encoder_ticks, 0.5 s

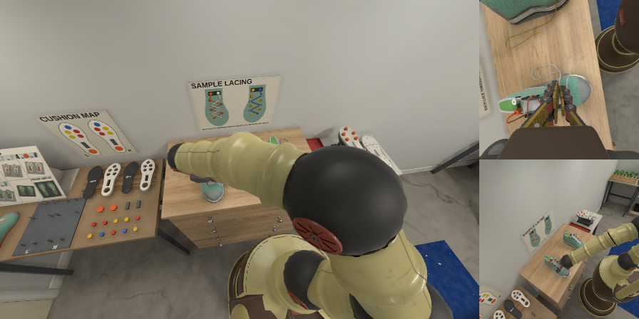R joints -42 -17 52 94 -27 52 159, 434 231 1067, 26 -25 -93, -94 14 -30, 3. Torso joints 255. Camera 43 189 1735, 57 -10 -82, -16 -99 1
1575,1853,2643,3123,1738,2636,3860,3,255

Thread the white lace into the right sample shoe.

1576,1854,2643,3122,1738,2635,3859,6,255
